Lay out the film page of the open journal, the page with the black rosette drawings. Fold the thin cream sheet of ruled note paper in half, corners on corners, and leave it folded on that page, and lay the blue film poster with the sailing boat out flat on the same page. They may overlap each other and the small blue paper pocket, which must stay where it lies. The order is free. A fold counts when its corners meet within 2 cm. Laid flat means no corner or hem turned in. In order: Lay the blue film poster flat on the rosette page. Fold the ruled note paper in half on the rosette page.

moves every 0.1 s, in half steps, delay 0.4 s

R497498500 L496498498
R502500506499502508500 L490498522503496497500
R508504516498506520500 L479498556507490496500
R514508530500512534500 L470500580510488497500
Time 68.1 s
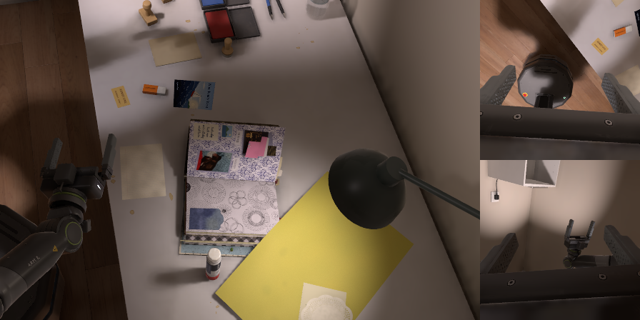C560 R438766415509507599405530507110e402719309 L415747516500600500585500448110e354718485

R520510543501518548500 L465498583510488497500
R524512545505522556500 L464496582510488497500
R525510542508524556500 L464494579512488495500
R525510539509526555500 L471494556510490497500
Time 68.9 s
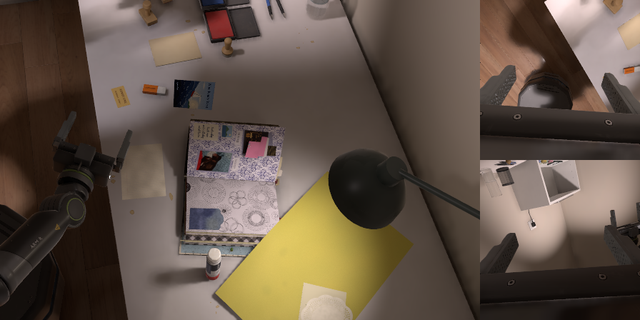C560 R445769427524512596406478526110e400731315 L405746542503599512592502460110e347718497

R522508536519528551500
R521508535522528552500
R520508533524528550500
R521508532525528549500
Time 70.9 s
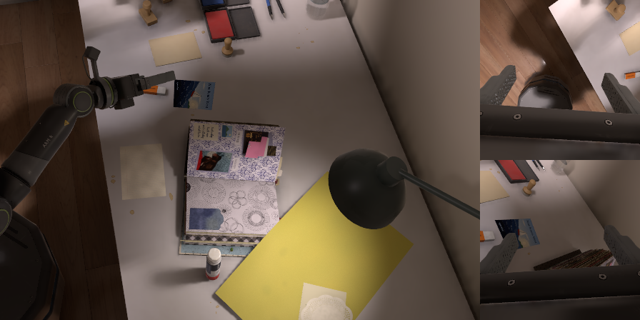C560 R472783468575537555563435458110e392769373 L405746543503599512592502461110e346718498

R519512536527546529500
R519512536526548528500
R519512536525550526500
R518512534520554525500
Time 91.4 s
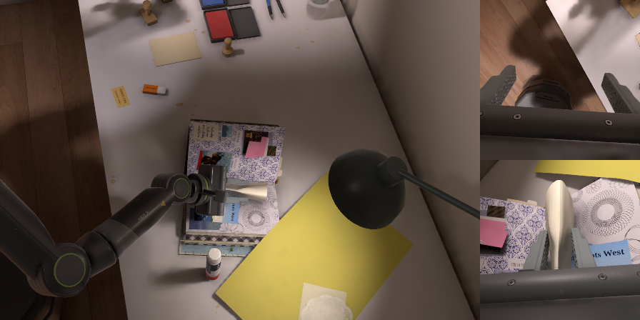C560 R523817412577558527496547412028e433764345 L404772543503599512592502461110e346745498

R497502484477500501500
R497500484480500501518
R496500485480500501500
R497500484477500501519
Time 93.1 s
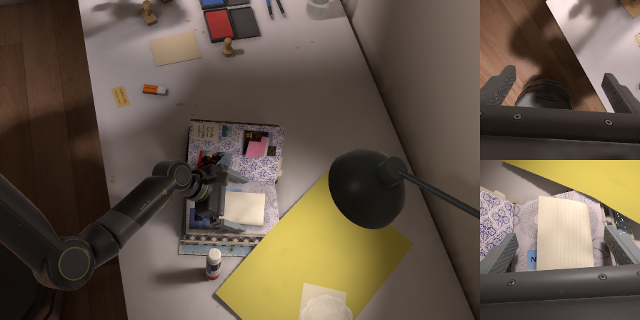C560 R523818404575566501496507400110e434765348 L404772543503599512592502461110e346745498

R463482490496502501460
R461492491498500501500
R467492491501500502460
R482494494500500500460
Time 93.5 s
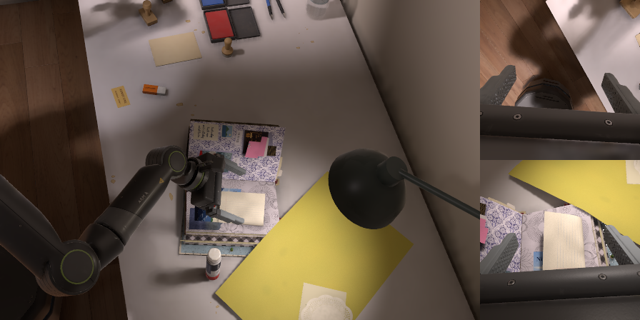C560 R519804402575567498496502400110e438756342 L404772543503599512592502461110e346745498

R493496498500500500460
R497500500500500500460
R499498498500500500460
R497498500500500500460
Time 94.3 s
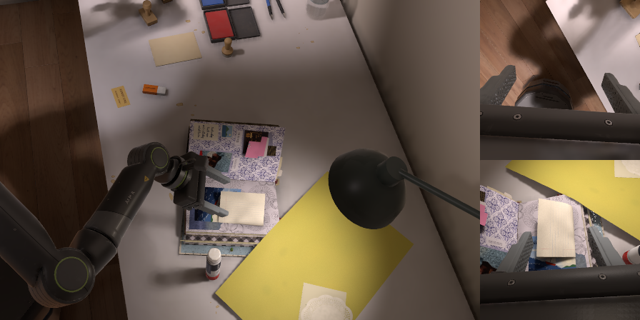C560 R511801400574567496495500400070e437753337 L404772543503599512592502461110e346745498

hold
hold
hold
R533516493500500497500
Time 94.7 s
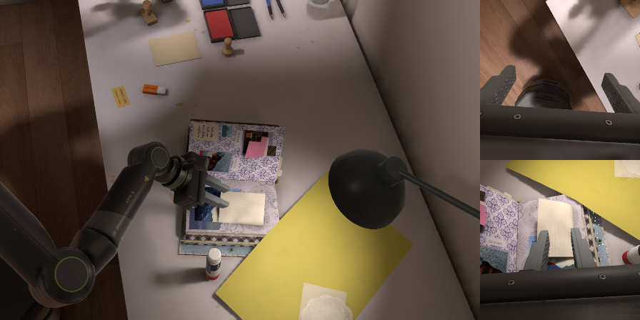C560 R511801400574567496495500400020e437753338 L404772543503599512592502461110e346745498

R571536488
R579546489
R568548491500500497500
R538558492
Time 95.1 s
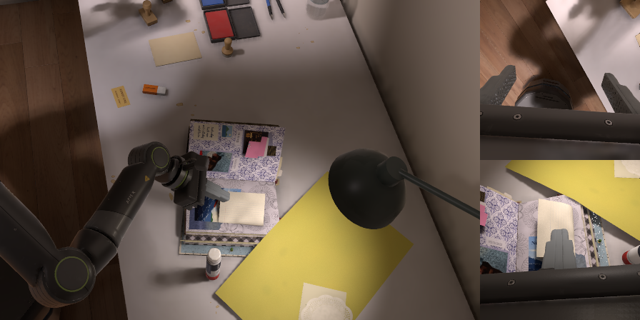C560 R511801400574567496495500400000e437753338 L404772543503599512592502461110e346745498

R507562496
R497548500
R496530501
R496514501
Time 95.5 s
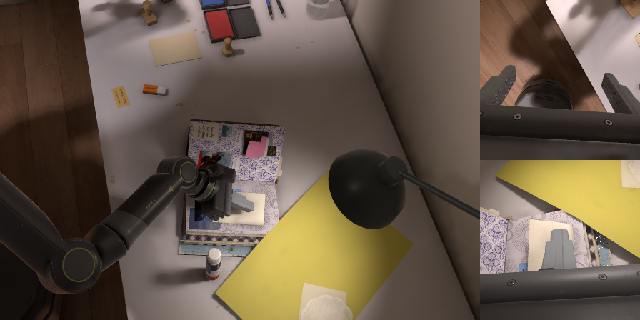C560 R527811398575566496495500400000e439759346 L404772543503599512592502461110e346745498

R496504498
R497492497
R496476498
R487460500
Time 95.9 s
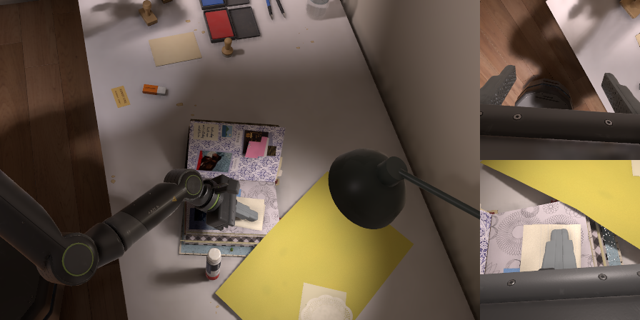C560 R529822397575566496495500400000e436766351 L404772543503599512592502461110e346745498

R471456503
R456460503501500502500
R441468505
R429478505500500503500
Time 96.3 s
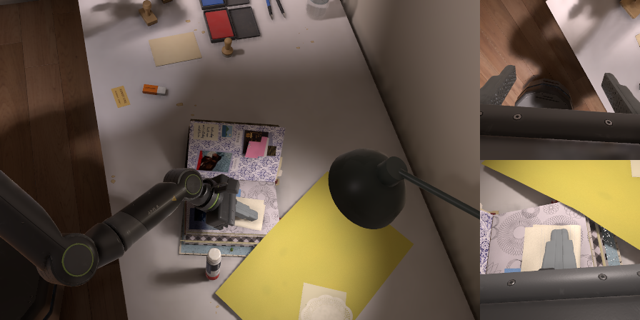C560 R529820397575566496495500400000e436765350 L404772543503599512592502461110e346745498

R424486506
R451492504
R482498500
hold
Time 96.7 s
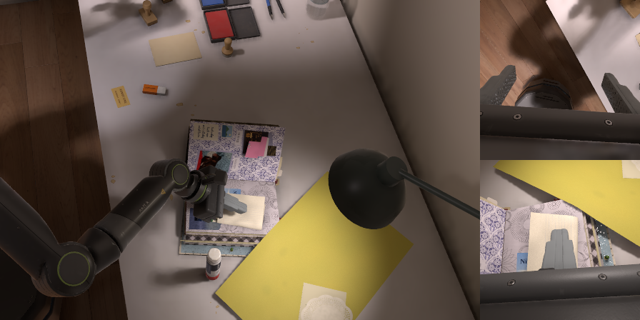C560 R520812398575566497495501400000e435760343 L404772543503599512592502461110e346745498

hold
hold
R497496500
R517502496
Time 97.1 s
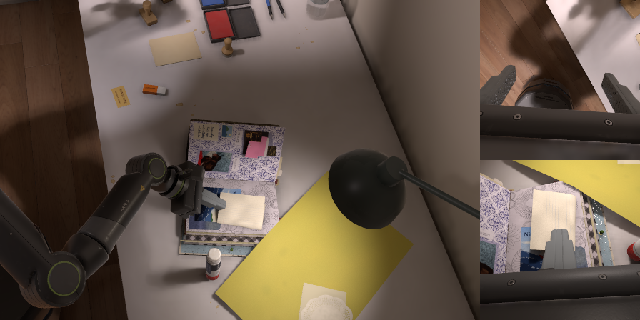C560 R509810399574567496495500400000e432760339 L404772543503599512592502461110e346745498

R555514485
R566530482500500497500
R542546488
R515548496
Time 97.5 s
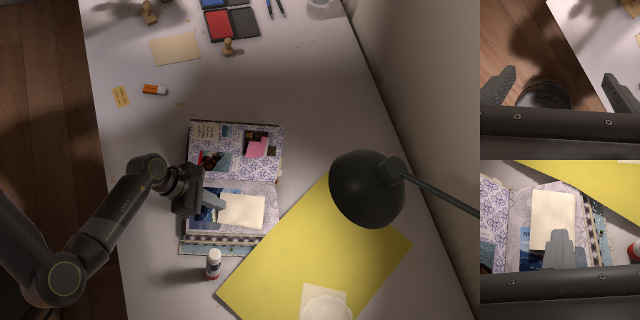C560 R510810399574567496495500400000e432760339 L404772543503599512592502461110e346745498

R500534497
R497518500
R496508498
R497496497
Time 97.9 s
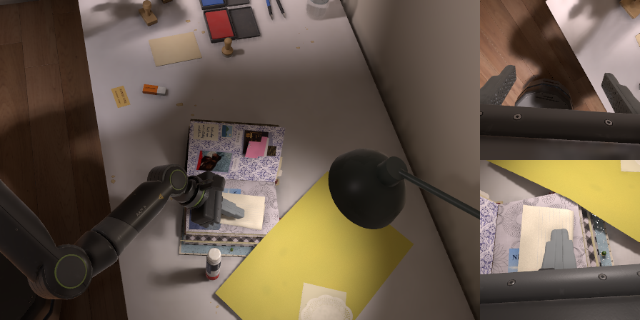C560 R521817396575567496495500400000e434763344 L404772543503599512592502461110e346745498

R497480497
R488458502
R469444503
R450448505
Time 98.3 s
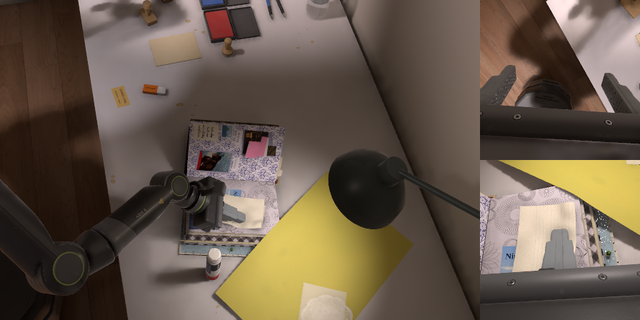C560 R522822396575566497495500400000e432766346 L404772543503599512592502461110e346745498

R435466510500500503500
R447484508
R473494502
hold
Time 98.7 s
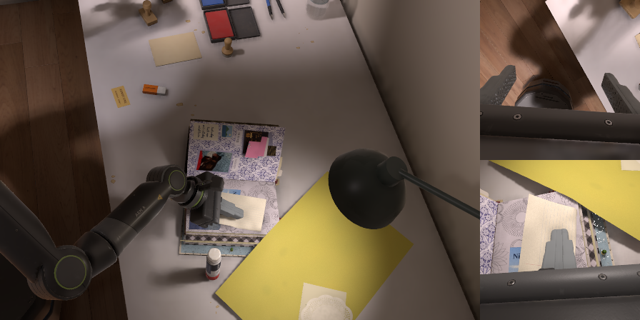C560 R519815396575566496495500400000e434761342 L404772543503599512592502461110e346745498

hold
hold
hold
R534508485
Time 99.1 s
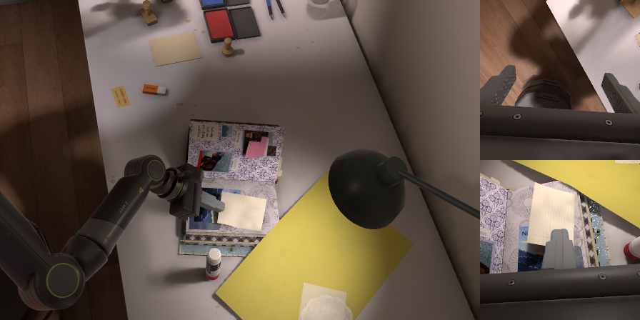C560 R509810398574567496495500400000e432759337 L404772543503599512592502461110e346745498

R569522471500500497500
R559540474
R531552484
R510542494
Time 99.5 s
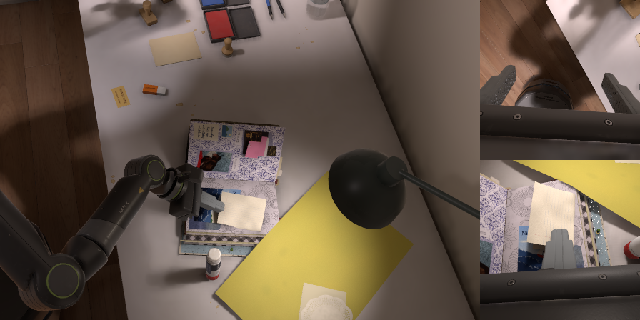C560 R510811398574567497495500400000e432759337 L404772543503599512592502461110e346745498

R499526498
R494510499
R495504497
R497488497
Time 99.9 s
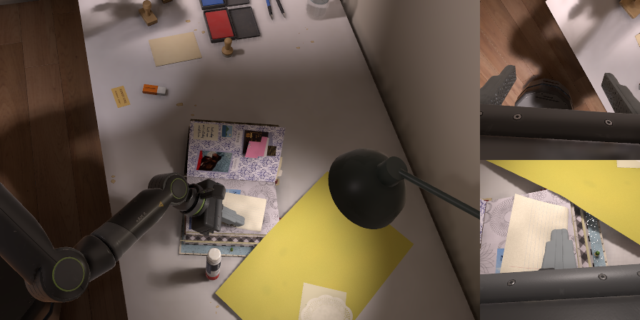C560 R521820393574567496495500400000e433762342 L404772543503599512592502461110e346745498

R496470498
R480450501
R458444506
R443456516
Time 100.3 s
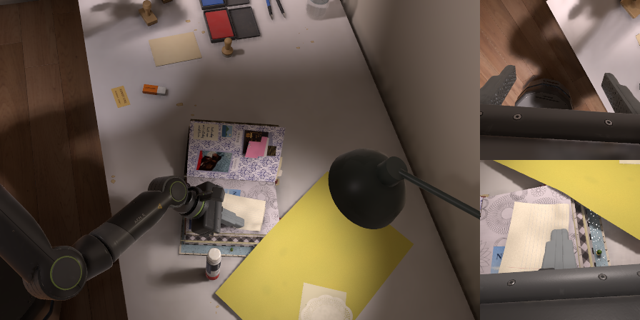C560 R521822393575566497495500400000e432764343 L404772543503599512592502461110e346745498

R440476524500500503500
R460490518
hold
L499498498
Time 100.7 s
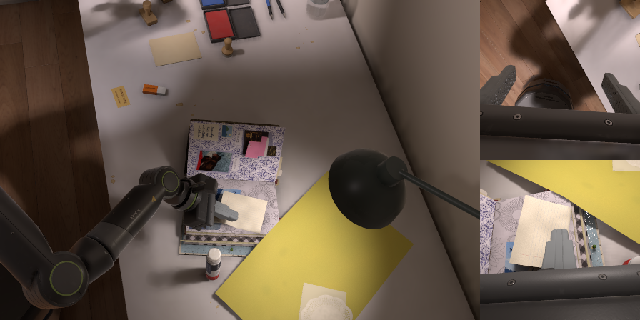C560 R515812394575567497495500400000e433758338 L404772543503599512592502461110e346745498

R497498500
hold
hold
R507510489
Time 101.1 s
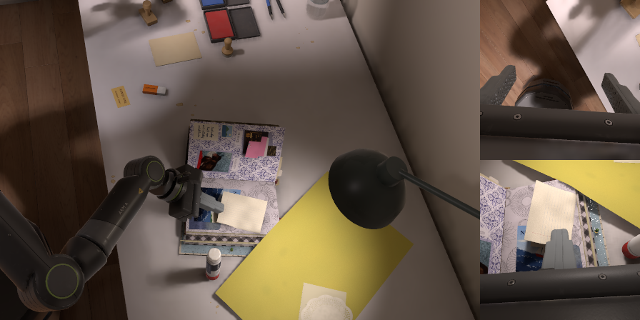C560 R509810397574568496495500400000e432758337 L404772543503599512592502461110e346745498

R519532473
R518540475
R507536489
R500526500
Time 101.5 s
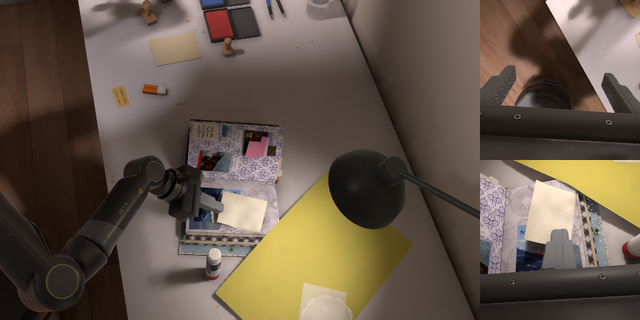C560 R509810397574568497495500400000e432759337 L404772543503599512592502461110e346745498

R498518507
R499514508
R499514506
R498508501
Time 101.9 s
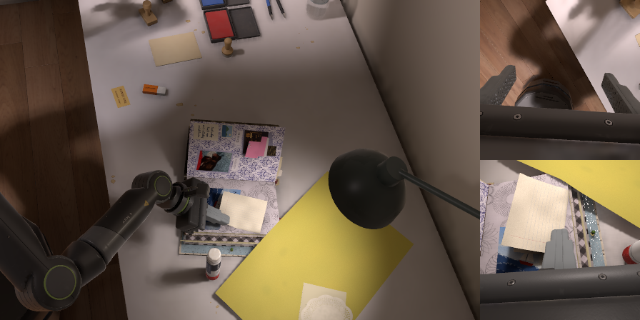C560 R512819393574568496495500400000e430762338 L404772543503599512592502461110e346745498

R497506500500500500500
R497496500
R497478500
R490456501
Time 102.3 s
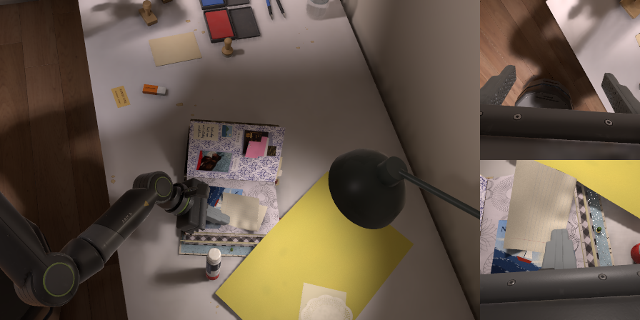C560 R512822395574567496495500400000e428765341 L404772543503599512592502461110e346745498

R474442503
R473450505
R482470507
R492486506
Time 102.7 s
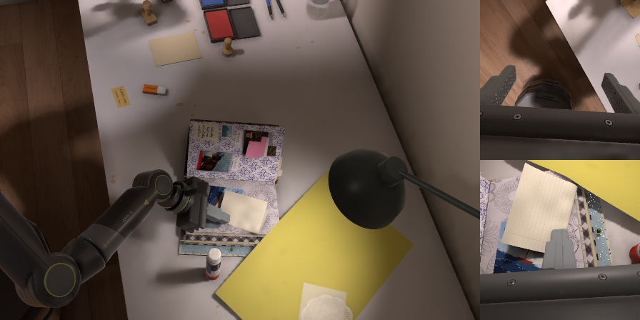C560 R512819395574567496495500400000e429764340 L404772543503599512592502461110e346745498

hold
hold
hold
hold
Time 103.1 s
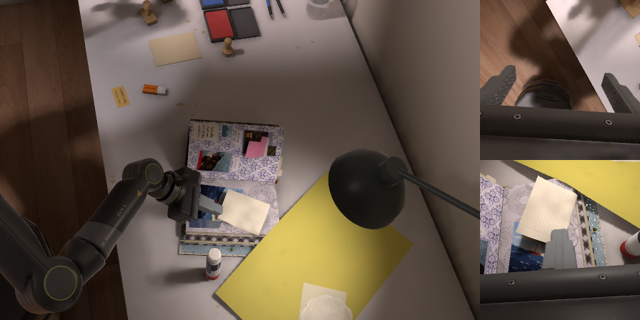C560 R508811396574567496495500400000e431758336 L404772543503599512592502461110e346745498

hold
R533506486500510500500
R569512474500520497500
R582516471500524497500
R577518470499524498500
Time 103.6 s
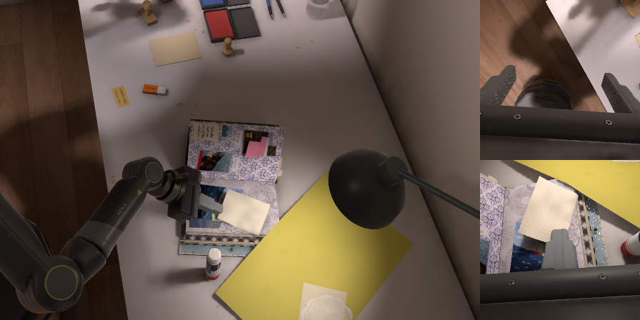C560 R508810397574567496495500400000e431758336 L404772543503599512592502461110e346745498

R552520478499516498500
R528524487500510497500
R510522494
R500518500
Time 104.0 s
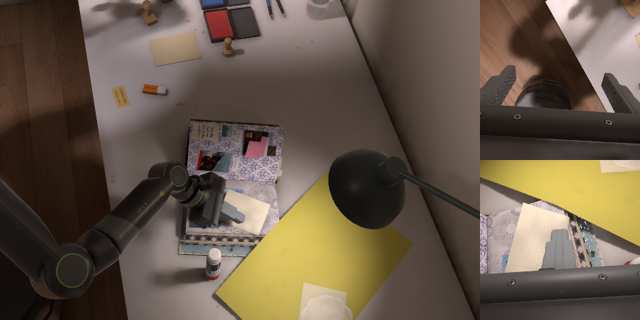C560 R523814391573567486481500402000e435760343 L404772543503599512592502461110e346745498

R498510504
R499504506500500500500
R502500509
R501498510
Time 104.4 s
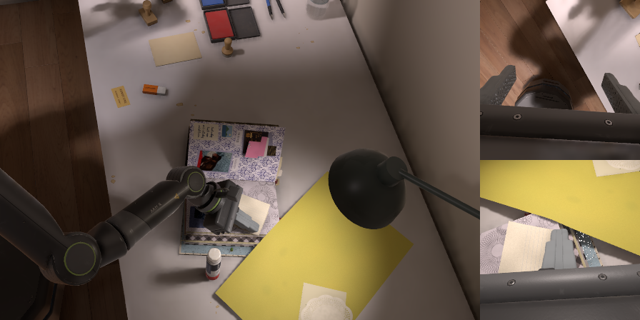C560 R529819389573566481474500403000e437764350 L404772543503599512592502461110e346745498

R501498510
R501500507
R500502503
R497506500
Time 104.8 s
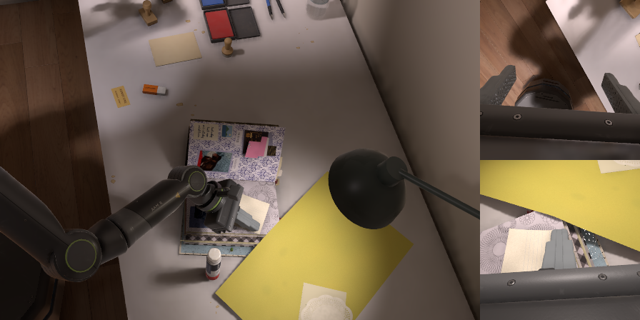C560 R530821391573566481475500403000e437765352 L404772543503599512592502461110e346745498

R496506498
R496504498
R497506497
R497502497
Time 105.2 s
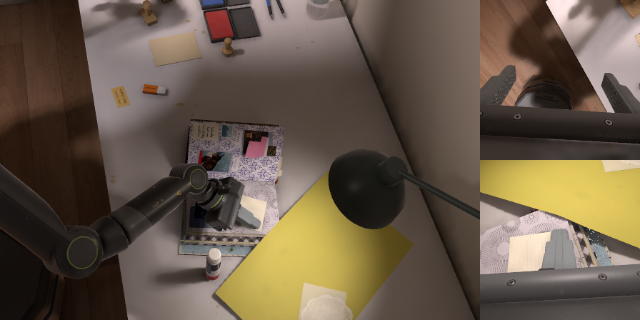C560 R530821392573566481474500403000e437766355 L404772543503599512592502461110e346745498

R496488498
R496472498501498502500
R483458501500486500500
R465456505500474500500
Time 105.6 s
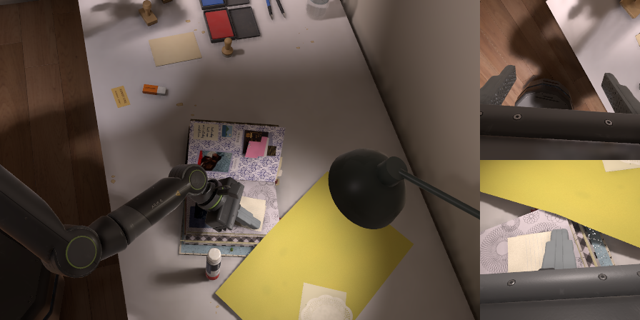C560 R530822392573565481475500403000e437767355 L404772543503599512592502461110e346745498

R449462511501472502500
R439470517500478503500
R423480523500488503500
R415488526
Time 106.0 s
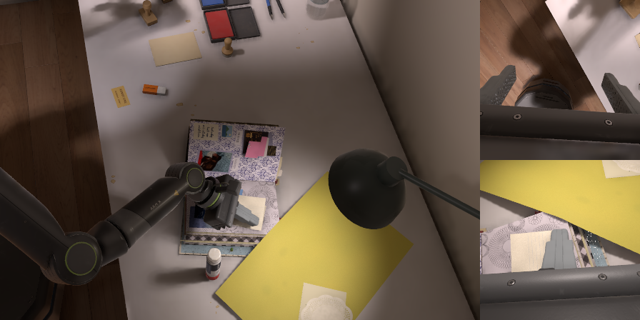C560 R528816392574566486482500402000e437763350 L405772543503599512592502461110e346745498

R442494517
R478496505500500500500
hold
hold
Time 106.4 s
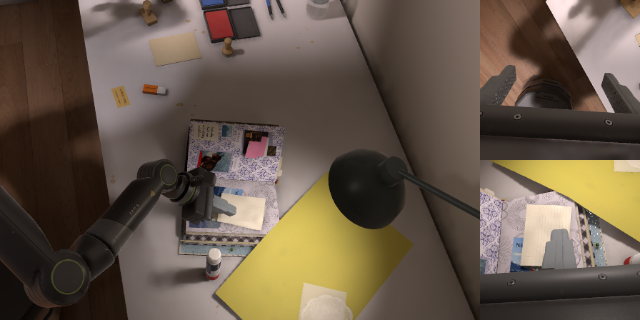C560 R513811397574567496495500400000e434758339 L404772543503599512592502461110e346745498

hold
R535504489502506499500
R572512477500514497500
R586516472499518498500
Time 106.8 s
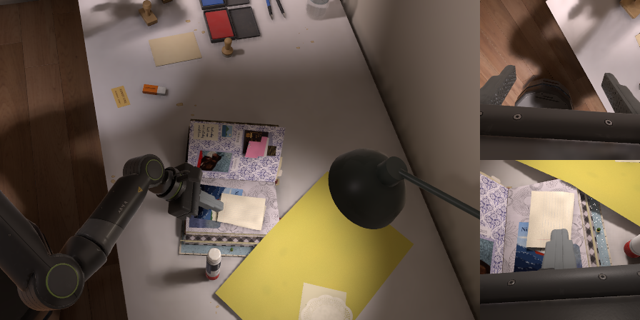C560 R508810398574567496495500400000e432759337 L404772543503599512592502461110e346745498

R582516473499516498500
R563518479500512497500
R540520485500508497500
R519522492
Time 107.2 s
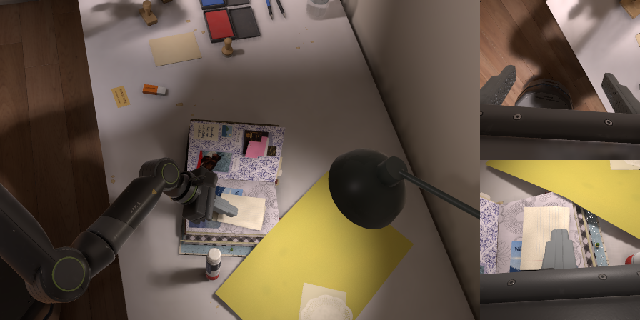C560 R519812395574567491488500401000e434760341 L404772543503599512592502461110e346745498

R503524497500502500500
R496520501
R498514501
R498510501
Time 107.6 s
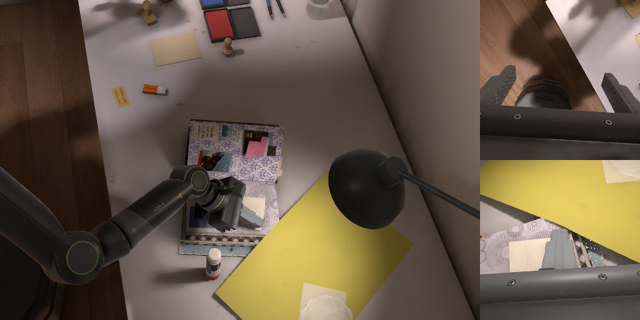C560 R532817391574566485480500402000e439762350 L404772543503599512592502461110e346745498

R497506500
R496506498
R496504498500500500500
R496492498
